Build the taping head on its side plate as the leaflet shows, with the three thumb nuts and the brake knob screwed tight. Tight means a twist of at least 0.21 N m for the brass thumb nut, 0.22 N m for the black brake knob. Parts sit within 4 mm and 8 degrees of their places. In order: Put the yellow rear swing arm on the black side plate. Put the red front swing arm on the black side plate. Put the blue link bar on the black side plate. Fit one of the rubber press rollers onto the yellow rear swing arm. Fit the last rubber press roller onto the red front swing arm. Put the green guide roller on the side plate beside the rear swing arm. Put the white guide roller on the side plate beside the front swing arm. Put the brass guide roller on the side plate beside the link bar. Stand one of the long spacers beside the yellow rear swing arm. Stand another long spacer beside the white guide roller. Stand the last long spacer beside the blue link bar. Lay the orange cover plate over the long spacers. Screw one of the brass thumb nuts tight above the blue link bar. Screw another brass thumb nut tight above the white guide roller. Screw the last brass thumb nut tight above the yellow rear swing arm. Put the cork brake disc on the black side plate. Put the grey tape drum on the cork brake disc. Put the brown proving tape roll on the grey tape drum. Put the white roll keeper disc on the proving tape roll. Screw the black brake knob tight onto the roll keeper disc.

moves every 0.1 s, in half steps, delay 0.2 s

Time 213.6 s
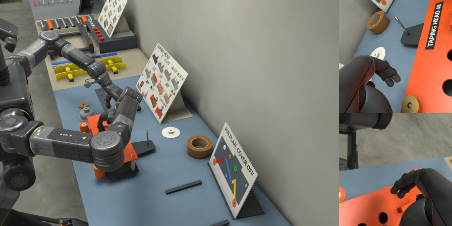C534 R440720536501600500412501547056t515511624i524582626m507582626r490540566l478539560e455672451 L438738605500600500410500543058t517495625i523421625m507421625r490460566l479461559e352672657

L503496458t499493500
L486496456t503494500
L469496467t506497501
L459500478t509501501
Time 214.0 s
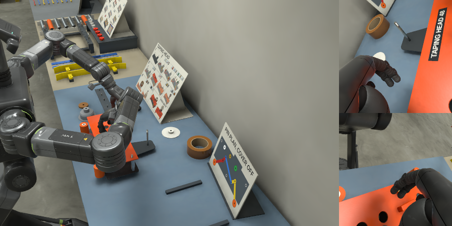C534 R441721536501600500412501547056t515511624i524582626m507582626r490540566l478539560e455673451 L442738599500600501410500543049t506485623i523421625m507421625r490460566l479461559e358671655

L457502500t508505501
L464502517t506508501
L476500533t503511501
L493500539t500508501
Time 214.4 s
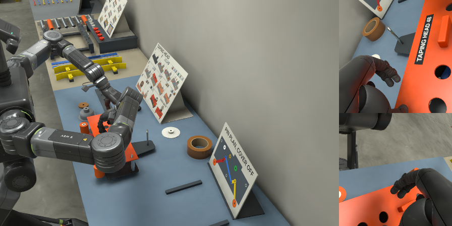C534 R441720535501600500412501547056t515511624i524582626m507582626r490540566l478539560e455673451 L435738596500600500410500543043t517479624i523421625m507421625r490460566l479461559e356672656

L511498539t496507500
L526498532t495503500
L535498516t495499500
L537498497t496496500
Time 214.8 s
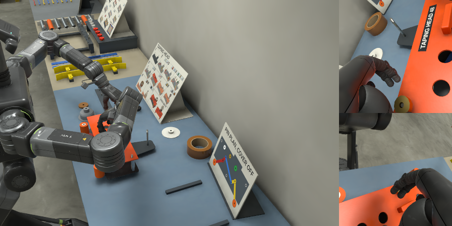C534 R440720536501600500412501547056t515511624i524582626m507582626r490540566l478539560e455673451 L434738603500600500410500543055t519491625i523421625m507421625r490460566l479461559e350672658

L529498478t498495500e539494489
L518496466t500494500e536492488
L501496459t502494500e527496491
L487498457t505495500e515500494
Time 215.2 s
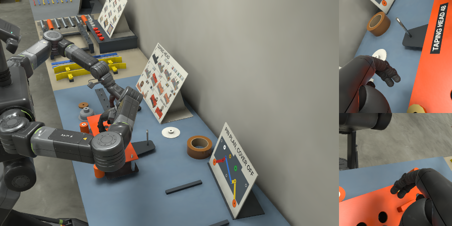C534 R441721536501600500412501547056t515511624i524582626m507582626r490540566l478539560e455672451 L441738603500600500410500543055t511491624i523421625m507421625r490460566l479461559e356672656

L469502467t507498500e498502501
L459498478t509502501
L457502500t507505501
L464498517t503507501
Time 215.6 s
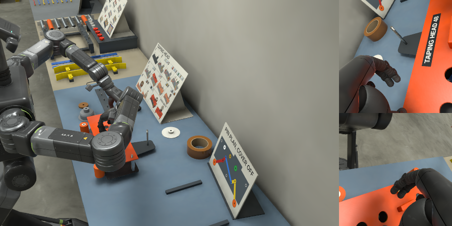C534 R441720536501600500412501547056t515511624i524582626m507582626r490540566l478539560e455672451 L440738597500600500410500543044t511480624i523421625m507421625r490460566l479461559e359671655

L478500532t500505500
L488500538t498504500
L485498532t496502500
L476496524
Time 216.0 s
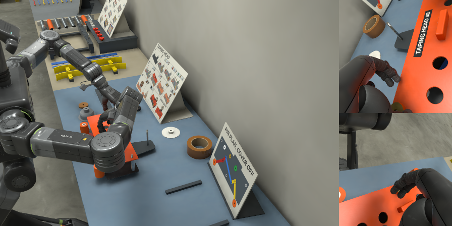C534 R440720536501600500412501547056t515511624i524582626m507582626r490540566l478539560e455673451 L433738600500600500410500543051t520487625i523421625m507421625r490460566l479461559e352672657

L478496509t497499500
Lt499498500
hold
hold
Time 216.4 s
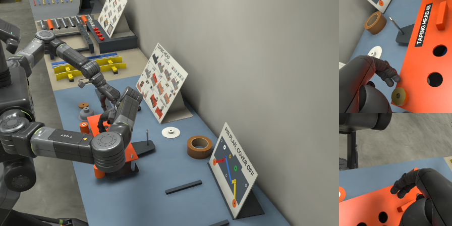C534 R441721536501600500412501547056t515511624i524582626m507582626r490540566l478539560e455673451 L430738604500600500410500543051t515487625i523421625m507421625r490460566l479461559e345672658

hold
Lt500495500i500505500m500504501
L500498500
Lt500495500i500505500m500505500
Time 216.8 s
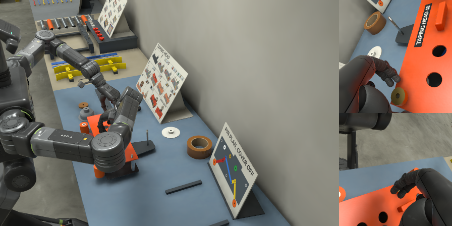C534 R441721536501600500412501547056t515511624i524582626m507582626r490540566l478539560e455673451 L430738604500600500410500543050t515486625i523421625m507421625r490460566l479461559e345672658

Lt500495500i500505500m500506500
Lt500496500i500505500m500506500
Lt500496500i500505500m500505500
Lt500495500i500505500m500506500
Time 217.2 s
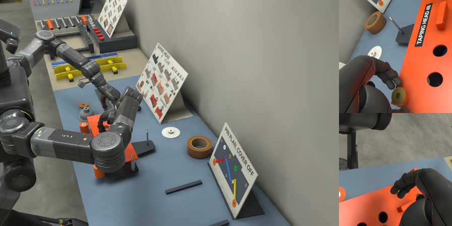C534 R441721536501600500412501547056t515511624i524582626m507582626r490540566l478539560e455673451 L430738604500600500410500543036t515480625i523428626m507428626r490460566l479461559e346672658

Lt500495500i500505500m500506500
Lt499495500i500505500m500506500
Lt499495500i500506500m500501500
Lt500493498i500503499m499504498
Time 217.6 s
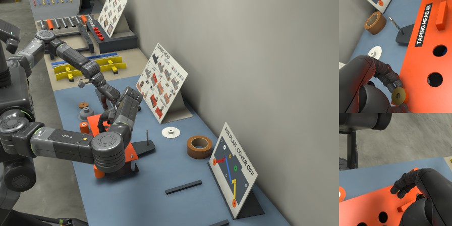C534 R441721536501600500412501547056t515511624i524582626m507582626r490540566l478539560e455673451 L430738604500600500410500543025t515474625i523434626m507435626r490460566l479461559e346672658

Lt502482494i499508497m499509496r500500497l500500498
Lt502478492i499509496m499511495
Lt502479494r500500497l501500497
Li498510497m500512496r500500497
Ll501499498
L499496498500510500500t502479493i498511497r500500497l500500498
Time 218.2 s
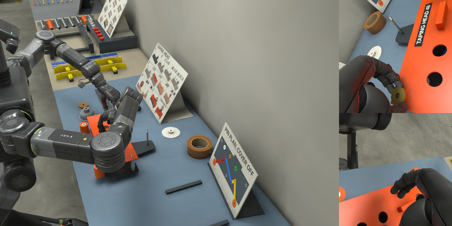C534 R441721536501600500412501547056t515511624i524582626m507582626r490540566l478539560e455673451 L430738604500600500410500543021t516472624i524436625m506436625r490460563l479461557e346672658

L499498498500530500500
L499498498500544500500t502477493m500512495r500499497l500500498
L499498498500550500500
L498498496500552500500t498479493i499510497m500510495r500499498l500499498
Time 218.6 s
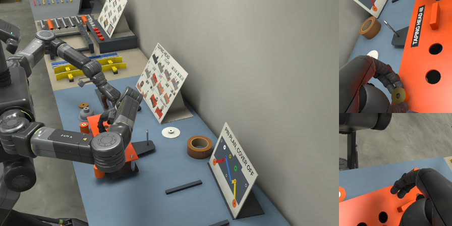C534 R441721536501600500412501547056t515511624i524582626m507582626r490540566l478539560e455673451 L430738604500600500416500554021t518472624i524436625m506437626r490460560l479460554e346672658

L496498497500552500500t496477492i498512496m499511495r500499498l500499498
L496498497500552500500t496474491i498513496m499512495e527504495
L496498497500552500500t496471489i498515495m499513494r500499499l500499499
L498496496500552500500r500499499
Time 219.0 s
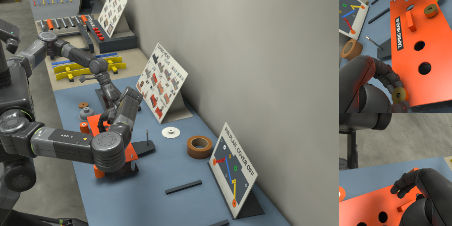C534 R441721536501600500412501547056t515511624i524582626m507582626r490540566l478539560e455673451 L430738604500600500436500576020t520472624i524436625m506437625r490459557l478459552e349674658

L499496498500552500500t495472489
L499498498500544500500m501513494r499499499
L499498498500532500500
L499496498500522500500t493472489
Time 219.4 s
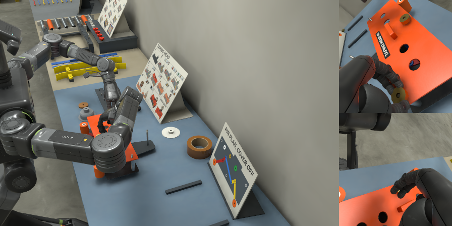C534 R441720536501600500412501547056t515511624i524582626m507582626r490540566l478539560e455673451 L430738604500600500466500594019t520471624i524436625m505438625r490458556l478458551e355675657

L496496497500520500500
L497498499500498500500t491472489
hold
Lt490472489m500512495
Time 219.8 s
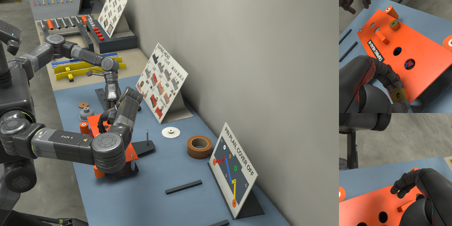C534 R441721536501600500412501547056t515511624i524582626m507582626r490540566l478539560e455673451 L430738604500600500484500599019t521471624i524436625m506438625r489457556l478458551e358677656

L499498498
hold
hold
L499498498500512500500t490472488
L499498498500522500500
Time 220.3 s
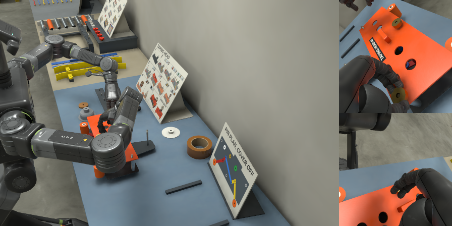C534 R441720536501600500412501547056t515511624i524582626m507582626r490540566l478539560e455673451 L430738604500600500478500598019t520471624i524436625m506437625r489457556l478458551e357677656

L499498498500520500500
Lt489472488
hold
hold
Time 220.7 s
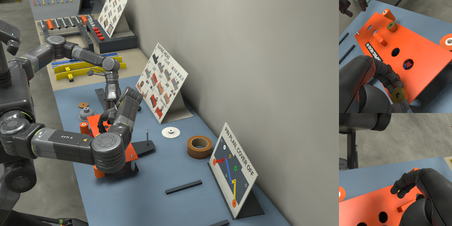C534 R441721536501600500412501547056t515511624i524582626m507582626r490540566l478539560e455673451 L430738604500600500487500599019t520471624i524436625m506437625r489457556l478458551e360677655

L499496498t493484495i499508497m500507497
Lt499499500i500501500m500501500
L499494498t500501500i500499500m500499500
L499490498t499501500i500499500m500498500
L497474499t499501500i500498500m500498500
L497456499t499502500i500498500m500498500
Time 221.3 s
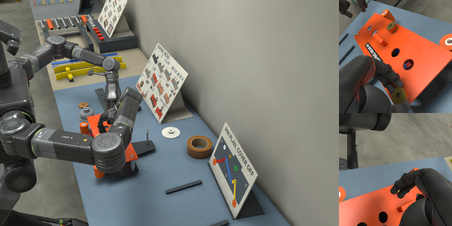C534 R441721536501600500412501547056t515511624i524582626m507582626r490540566l478539560e455673451 L430738604500600500488500599023t521473625i524434626m506436626r489457556l478458551e360677655

L497444499t498507500i500492500m500492500r500501502l500501501e500476500
L499444498t496509500i499491500m500489500r500502506l500501503e499472498
L499462498t496507500r500500505
Lt497503500r500501503l501501505
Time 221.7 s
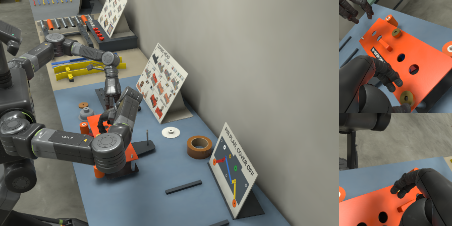C534 R441721536501600500412501547056t515511624i524582626m507582626r490540566l478539560e455674451 L430729604500600500489500599033t520478625i524429626m506430626r490458557l478459552e359674655

Lt498501500i500499500r500500502
Lr500500502l500500503
Lr500500502l500500502
Lr500500502 B501497500
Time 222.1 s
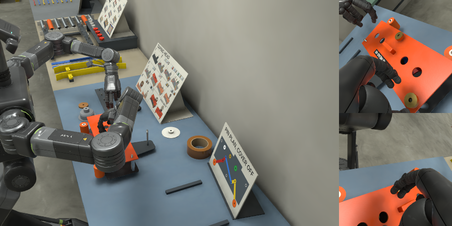C534 R441721535501600500412501547056t515511624i524582626m507582626r490540566l478539560e455673451 L430726604500600500489500599044t516483625i523424626m506424626r490459562l478460557e359672655

Lr500500502 B506489500
Ll501500501 B512478500
Lr500500501 B518466500
Lr500501501l501501501 B523456500
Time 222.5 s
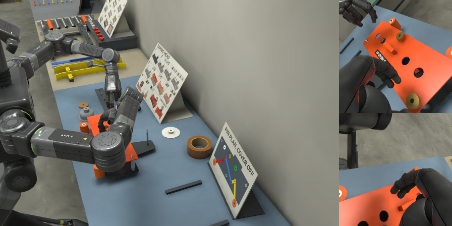C534 R442720534501600500412501547056t515511624i524582626m507582626r490540566l478539560e456672450 L431726603500600499489501599044t515483625i524424626m506424626r490459564l478460558e361672654

B527449501
B529446501
B530444501
B529446500
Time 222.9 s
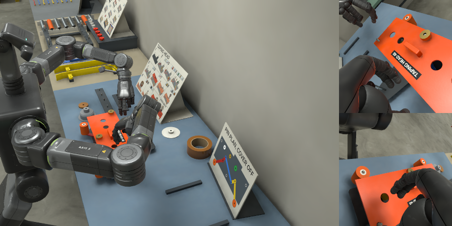C534 R460721519501600500412500547056t515511624i524582626m507582626r490540566l478539560e471673437 L450726587500600500489500599044t515483625i524424626m506424626r490460566l479461560e377672641

B527450500
B524457500
B518466501
B512476500
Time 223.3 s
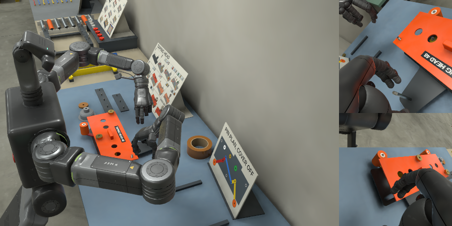C534 R481721503500600500412500547056t515511624i524582626m507582626r490540566l478539560e492672421 L470726572499600500489500599044t515483625i524424626m506424626r490460566l479461560e396672625

B506489500
hold
hold
hold
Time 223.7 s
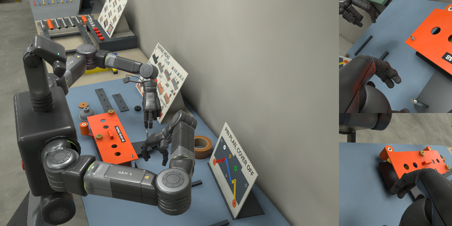C534 R488721497500600500412500547056t515511624i524582626m507582626r490540566l478539560e502672413 L477726565499600500489500599044t515483625i524424626m506424626r490460566l479461560e405672617

hold
hold
hold
hold
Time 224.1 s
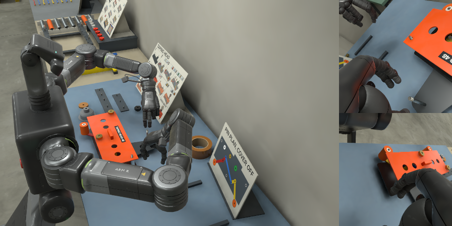C534 R487720498501600500412501547056t515511624i524582626m507582626r490540566l478539560e502672414 L476726567500600500489500599044t515483625i524424626m506424626r490460566l479461560e405672617

hold
hold
hold
R514500479500510500500 L489494517500498500500t500499500
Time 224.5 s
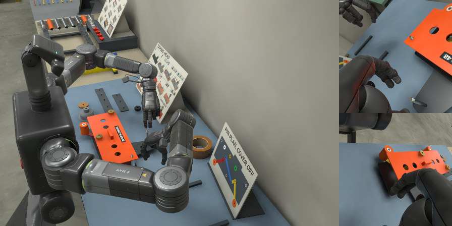C534 R487721498501600500411501547056t515511624i524582626m507582626r490540566l478539560e502672414 L476726566500600500489500599044t515483625i524424626m506424626r490460566l479461560e406672617

R528502458500520500500 L475490538500494500500
R543504435500530500500 L461484559500492500500
R550504422500536500500 L456482571502492499500
R564506406500546500500e450502404 L455482573502492499500
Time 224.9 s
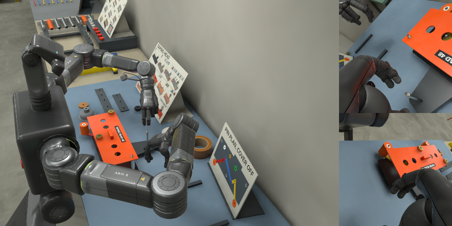C534 R491721493501600500416501554056t515511624i524582626m507582626r490540566l478539560e500673409 L474725571500600499486500599044t515482625i524424626m506424626r490460566l479461560e402672618

R573506397500550500500e443500403 L459484569500490500500
R581508388500554500500e435500405 L464484561500492500500e451496505
R580510386500556500500e434508417 L469490552501494502500
R580504386499556498500e437504431 L477484539
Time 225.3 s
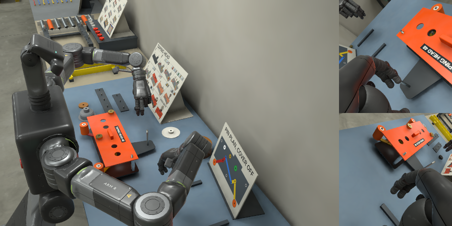C534 R504723474500600500437500578056t515511624i524582626m507582626r490540566l478539560e491673391 L465722586500600500480501598044t515482625i524424626m506424626r490460566l479461560e389672621

R581510383500556500500e443502442 L481496528
R587508389500556500500 L490496514
R590508397499556498500
R601510413497556499500 L500498500
